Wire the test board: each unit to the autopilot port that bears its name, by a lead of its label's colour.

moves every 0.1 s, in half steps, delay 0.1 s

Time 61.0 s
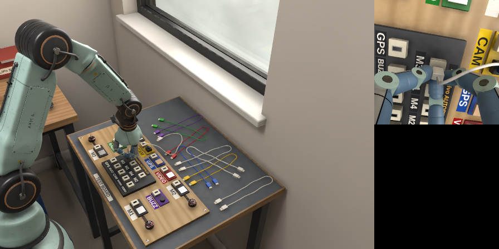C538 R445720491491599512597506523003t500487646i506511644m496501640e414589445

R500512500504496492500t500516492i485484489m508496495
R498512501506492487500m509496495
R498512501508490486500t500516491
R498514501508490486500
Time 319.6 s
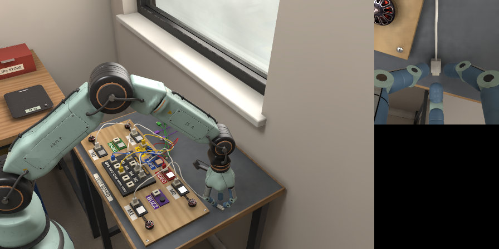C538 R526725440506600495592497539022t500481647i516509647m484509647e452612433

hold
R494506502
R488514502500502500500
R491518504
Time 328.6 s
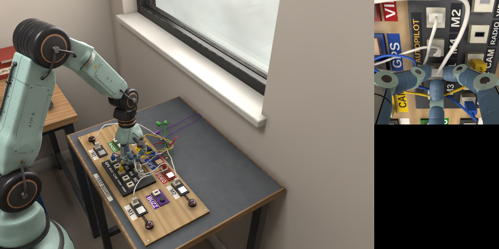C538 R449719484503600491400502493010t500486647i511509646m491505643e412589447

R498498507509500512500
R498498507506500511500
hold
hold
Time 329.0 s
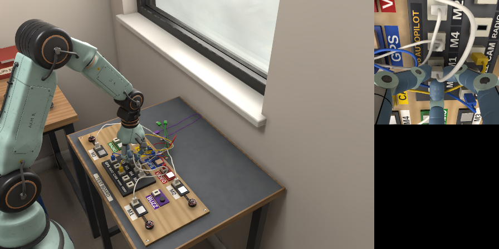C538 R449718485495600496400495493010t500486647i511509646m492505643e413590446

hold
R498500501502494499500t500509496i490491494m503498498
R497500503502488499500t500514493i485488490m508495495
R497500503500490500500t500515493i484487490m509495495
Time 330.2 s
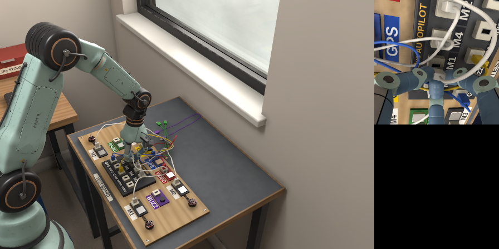C538 R449719486486599491404485477005t500489645i507512646m495503642e417593450

R493514494513496478500
R493514494517496472500
R493516494516496475500
R494516496509498484500
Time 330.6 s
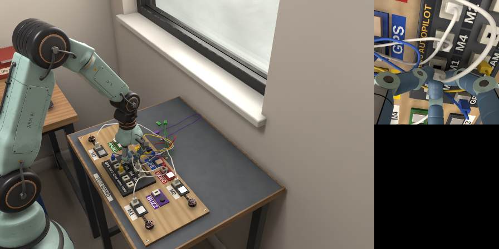C538 R448719486502600501403502474005t500489645i506512645m494502642e412589446

R497516499500500496500
R502516499492500512500
R504516500485500523500
R503516501486500520500
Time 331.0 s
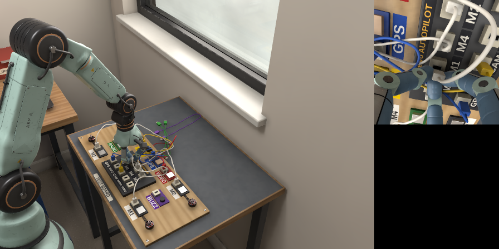C538 R448720486501600500404501473005t500488646i504512644m494501642e411588445

R502516499492500512500
R499516498500502496500
R499518496509502484500
hold
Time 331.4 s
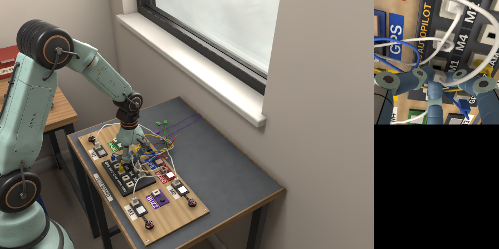C538 R448720486500600500404500474004t500489645i504512644m494501641e413589446

R499518498498500501500
R499518498495500504500
hold
hold
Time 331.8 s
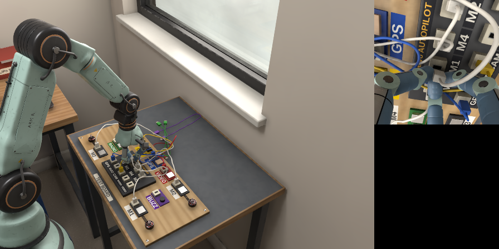C538 R448720486499600500404499473004t500489645i504512644m494501641e413589446

R501512497t500512494i490484492m507499496
R501508497i491485493m506499497
R499504498t500511495m506499497
R499500498i492485493m505499497
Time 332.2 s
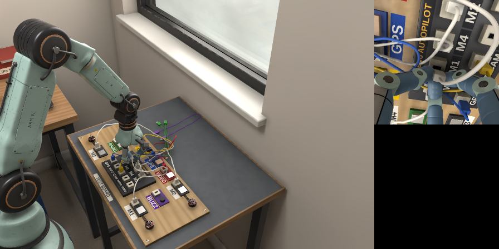C538 R448720486499600499404499474005t500488646i504512645m494501641e413589446

R503496497t500511495m505500498
R504496494
R504496494
R505498496
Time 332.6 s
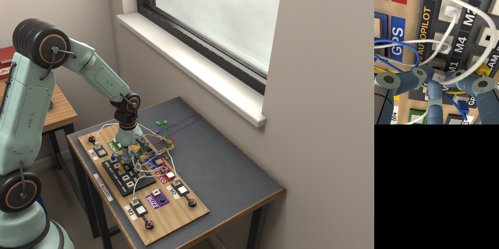C538 R449719485499600499404499474005t500488646i504512645m494501642e412589445

hold
R500500500
hold
hold
R500500500500488500500i493486494
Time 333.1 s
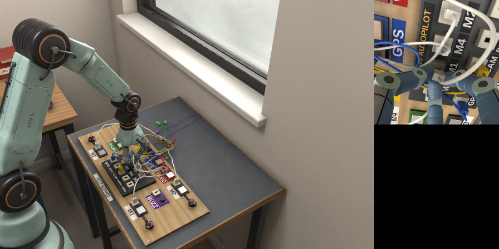C538 R449719485499600498404499474005t500488646i504512645m494501642e412589445

R503502501500478500500t500511495m504500498
R503504501500484500500
R500504500
R498504501
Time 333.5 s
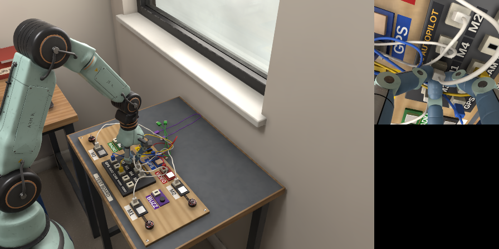C538 R449719485500600498407499464005t500488647i504512645m494501642e413589446

R498504501
R500504500
R500506500
hold
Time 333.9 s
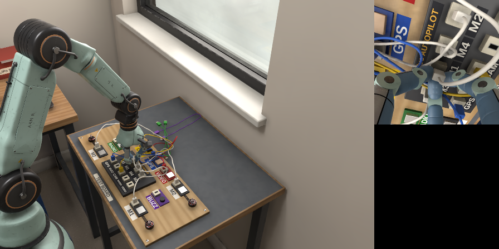C538 R449720485500600498407499464005t500488647i504512645m494501641e413589446

hold
hold
R499504503503500501500
R499504503503500503500
R499506503506500504500
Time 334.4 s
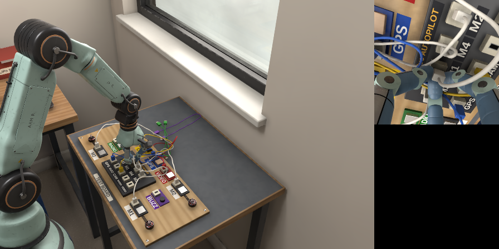C538 R449720485499600499407499464005t500488647i504512645m494501641e413589446

R497506503506500504500
R497506503505500502500
R497506503505500502500
R497508503
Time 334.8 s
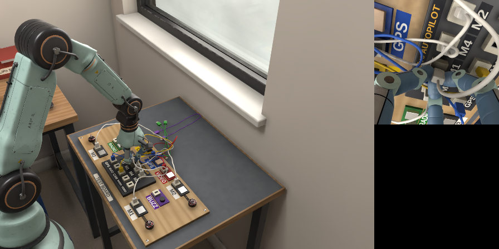C538 R449720486497600503407498463004t500488647i504512645m494501641e413589445

R499508503501502502500
R498508501
R498510501
R500510500
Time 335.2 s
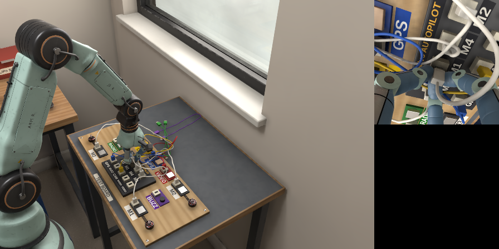C538 R449720486496600504407498464004t500488647i504512645m494501641e414589445

R499510498
hold
hold
R498510501
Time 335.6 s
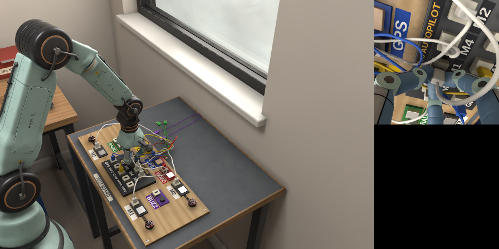C538 R449721486496600504407498464004t500488647i504512644m494501641e414589445

Rt500516491i487483489m510496494
Rt500518490i485481487m512495493
R499510498501500497500i484481487
R497510499502500495500t500518490i485481487
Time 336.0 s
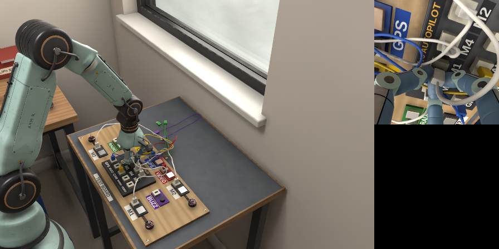C538 R449721486496600504407498464003t500488646i503512644m495500641e414589445

R497510499505500492500m512496493
R497512497507500489500t500517490
R497508499507500489500t500514492m512496493
hold
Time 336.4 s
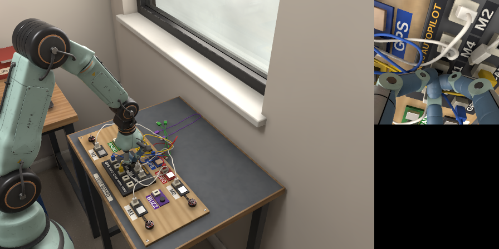C538 R449721486502600508407505463000t500493644i499509643m496499641e412588444

hold
hold
R501500502
hold
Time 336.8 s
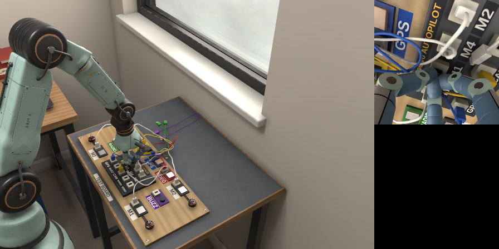C538 R448721485504599510407508464000t500492645i499509643m495499641e411588443

Rt500516491
R500502500
hold
Rm513496492
hold
Ri488484488
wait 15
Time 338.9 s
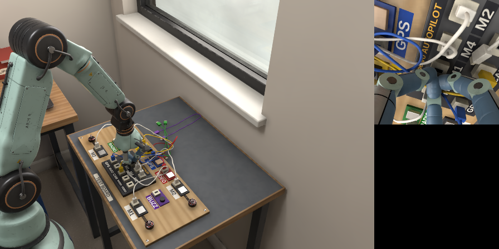C538 R448721486504599510407508463000t500491646i499509643m495499641e411588443

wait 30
R500494500t500515491i489487489m512497493
R500482500t500507496i497492496m504501499
R500466500500502500500t500497500i509498502m495507504
R500454496500506500500t500492501i514501504m491509506
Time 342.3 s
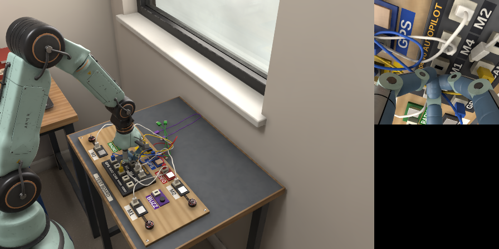C538 R448718486504599510407508464000t500491646i499509643m495499641e410587442

R500452487499516503500i512501503
R500458478498526505500i508500502
R501472468496530508500
R500488460496530508500m499501500
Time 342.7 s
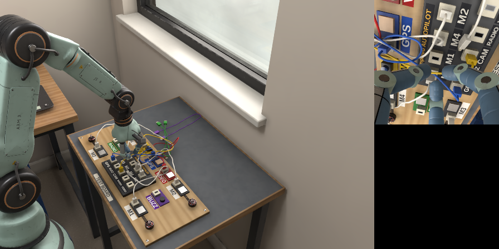C538 R448709482503600508403505477016t500483647i513509647m486508647e405583436

R502502454498532507500
R500510455498532507500
R500514461498526507500
R501514470498522505500
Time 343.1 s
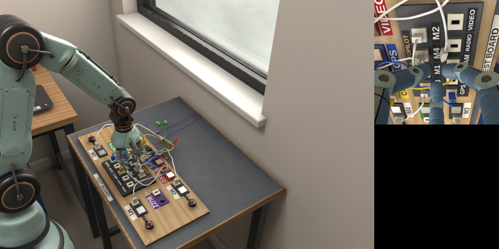C538 R448710471499600507400499503017t500483647i514508647m486508647e404582432

R502512476499516503500
R501508485501510502500
R500504494
hold
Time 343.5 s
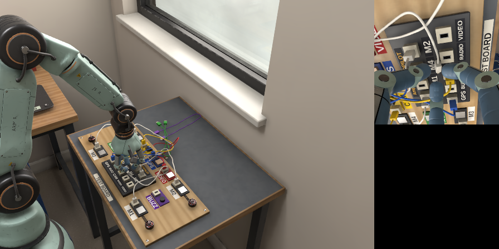C538 R449712468498600507401497512017t500483647i514508647m486508647e405582432

hold
R502504499498502507500t500501500i499499500m501500500
R505506496497502514500t500504499i495497498m505497498
R507510495495502521500t500501500i499500500m501500500
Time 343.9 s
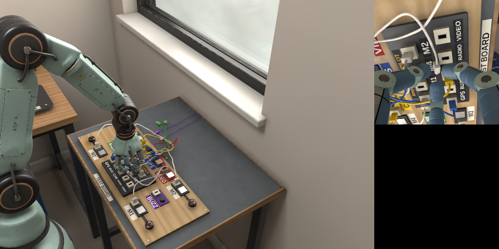C538 R449712467494600506401493513016t500484647i514508647m486508647e406582433

R506514493493502528500t500503499i495497498m504497498
R509516495494502530500t500500501i501501501m499500501
R509516495494502530500
R507518495493502526500m498501501
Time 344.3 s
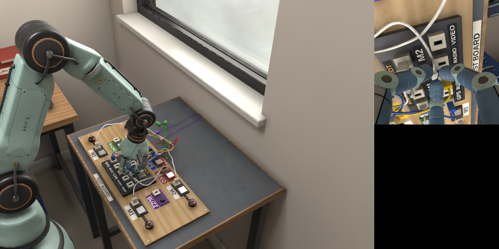C538 R450715466474597502405474515010t500486646i511506646m489506646e416587437

R505520496494502524500
R503520497
R501516497500500504500
R499508498
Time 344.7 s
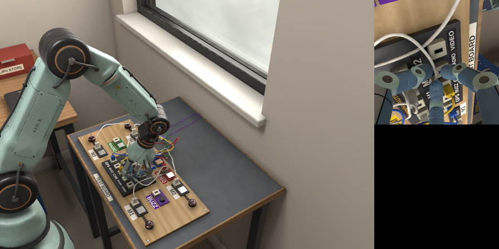C538 R450719465461592499409462517013t500486647i512507647m487507646e426593442

hold
hold
hold
Rt500509497i494496497m497502500
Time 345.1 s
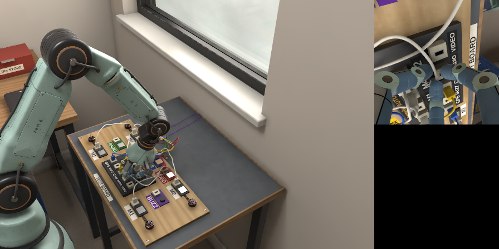C538 R450720465461592499409461517013t500486647i512507647m487507646e427594442

hold
Rt500509497i494496497
Rt500508496i494496496m497502500
Rt500508496m497502500
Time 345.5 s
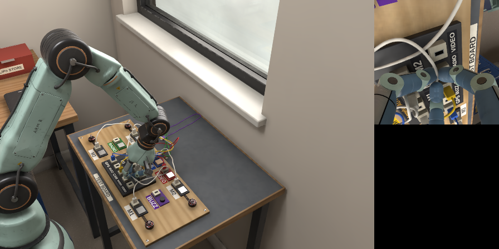C538 R450720465461592499409461517007t500493645i508506645m485509646e427594442

Rt500509495m496502500
Rt500508496
Rm495502501
Rm494503502
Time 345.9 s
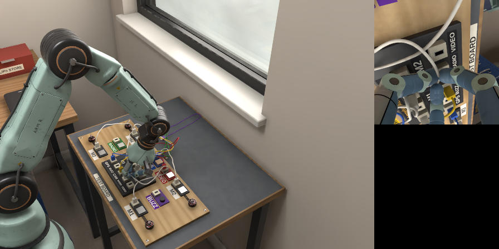C538 R450720465461592499409461517007t500495644i507507644m483510645e427594442

Rm493503502
hold
R500502500m493502502
Rm492502502
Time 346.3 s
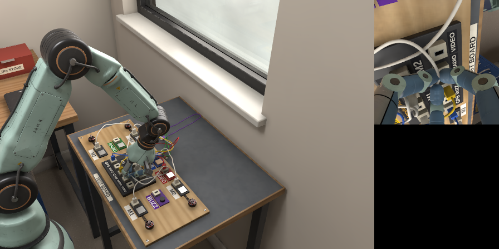C538 R450720465461592499409461517008t500495644i507507644m483511645e426594442

Rm492501502
hold
hold
Rm493502502
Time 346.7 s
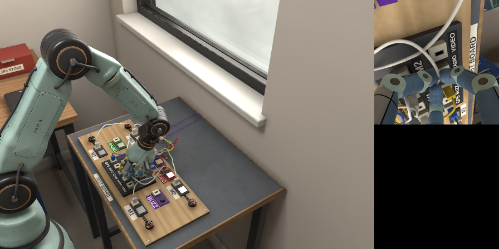C538 R450720465461592499409461517008t500495644i507507644m482510645e427594442

R500498500m494503502
R500492500
R501486497501498497500m495504502
R504482492502496489500m498504502
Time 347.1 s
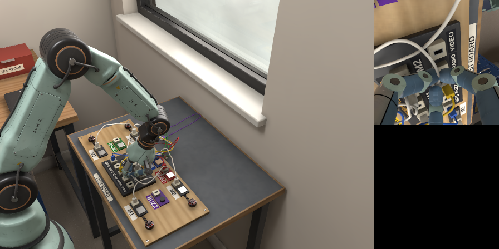C538 R450718465461592499409461516010t500495644i507507644m479511646e426594442

R501480487504494482500m501503501
R496482484506492476500m502500500
R496488482505490473500m502498499
R495492481507488472500
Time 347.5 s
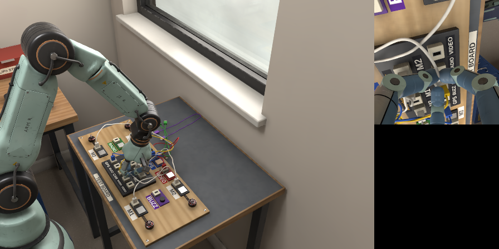C538 R451715462478597501403478509011t500495644i507507644m479513647e415587436

R493494481508488471500
R490496480508490471500m501499500
R489498483507490474500
R491500486506492481500
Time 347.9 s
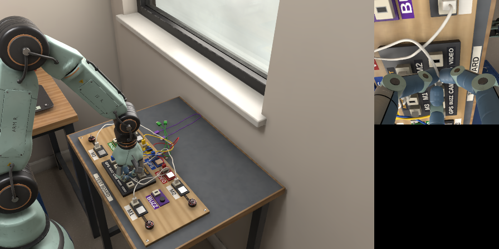C538 R450714458496600506400496501010t500495644i507507644m480512647e407582431

R492502490504496488500
R496502495502498493500
hold
hold
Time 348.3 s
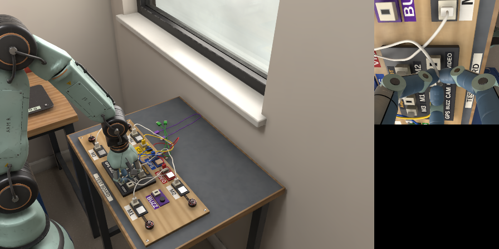C538 R449714456505600508400505498010t500495644i507507644m480512647e402580428

hold
R502496506
R502496510501502502500
R499500515503508507500
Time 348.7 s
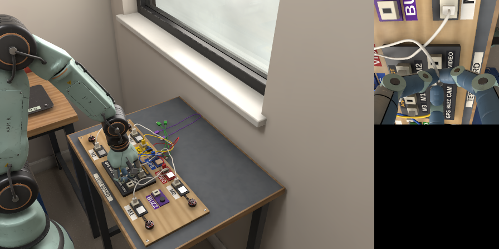C538 R449714457504600509400504499010t500495644i507507644m480512647e402580428

R500504517504514511500
R502508510505516513500
R500514500506516515500
R500516496505510509500
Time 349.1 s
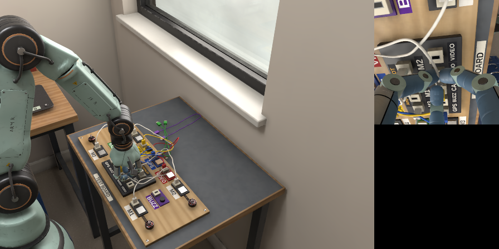C538 R449715460495599512401494510009t500495644i507507644m481512647e406582431

R502516495
R500514496m498500501
R501514497m495501502
R500512500m493502502
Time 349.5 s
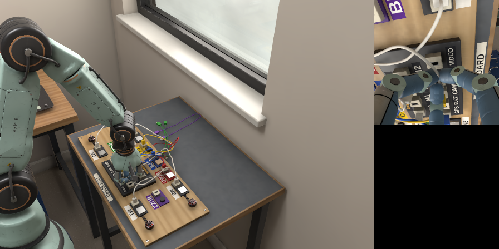C538 R449718459495599513401493511006t500495644i507507644m484509645e409583431

R500508500m493503502
R500506500m494503502
Rm494504502
hold
